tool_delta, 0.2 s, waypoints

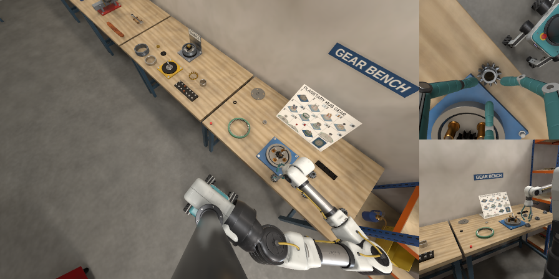R 448 1043 152, 0 100 1, -88 0 47, 44, tips 0 -28 199, 25 14 199, -24 14 199. Base. Camera 1124, 0 93 36, 100 1 0

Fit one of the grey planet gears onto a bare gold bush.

R508498522500500502501t500500500i500500500m500500500 B500499500
